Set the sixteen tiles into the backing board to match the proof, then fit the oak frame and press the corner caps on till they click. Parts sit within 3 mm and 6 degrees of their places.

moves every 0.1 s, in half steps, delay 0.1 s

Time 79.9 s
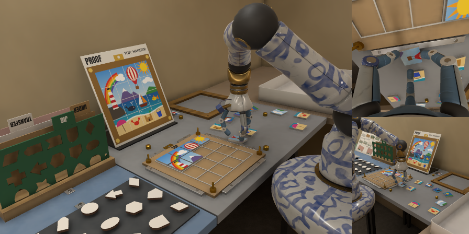C522 R546616496500600500486500599052t500465647i530517647m471517647e538519423

R500512500
R501508503
R501508503
hold
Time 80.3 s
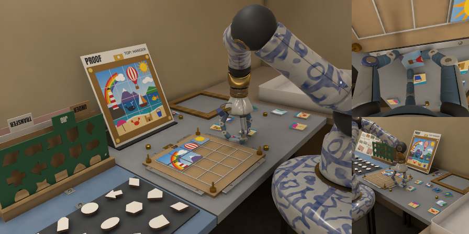C522 R546619496500600500485500599053t500465647i530517646m471517647e538519424

hold
Rt500504499i498499500m502498500
Rt500506500i496498500m504497500
Rt500503500
Rt500500499i501500500m504497500
Rt500499499m505497500
hold
Rm505497500
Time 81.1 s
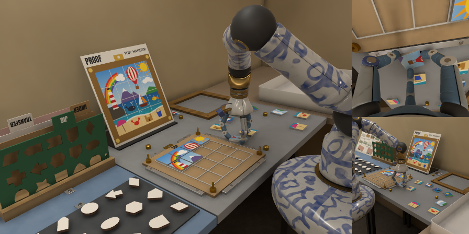C522 R546619496500600500485500599051t500466647i530517647m472516647e538519424

Rm506497500
hold
Rm506497499
Rt500501500m507496499
hold
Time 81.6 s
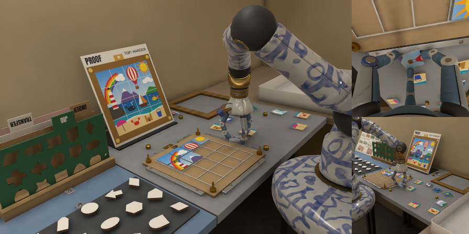C522 R546619496501600500485500599050t500465647i531517647m474515648e538519423

Rt500501500
hold
Rt500501500m507496499
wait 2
Rm507496499
